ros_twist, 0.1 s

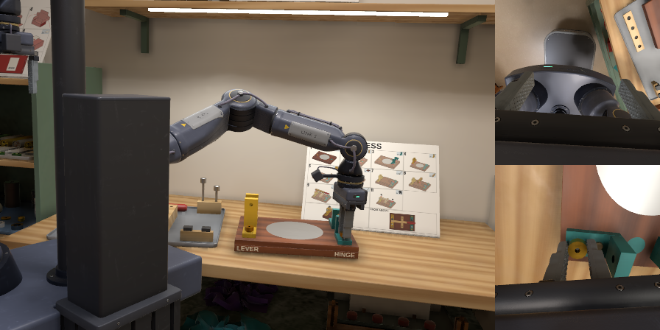R -252 -642 68, 1 2 -100, 70 -71 0, 24. L 303 -53 404, 0 0 -100, 0 -100 0, 110. Base. Camera -739 433 436, 59 -78 -17, -79 -61 4

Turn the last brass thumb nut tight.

right_twist: {linear: {x: 0.000, y: 0.000, z: 0.000}, angular: {x: 0.00, y: 0.00, z: 0.00}}
right_gripper: {position: 0.039}
left_twist: {linear: {x: 0.000, y: 0.000, z: 0.000}, angular: {x: 0.00, y: 0.00, z: 0.00}}
left_gripper: {position: 0.110}
cmd_vel: {linear: {x: 0.000, y: 0.000}, angular: {z: 0.00}}
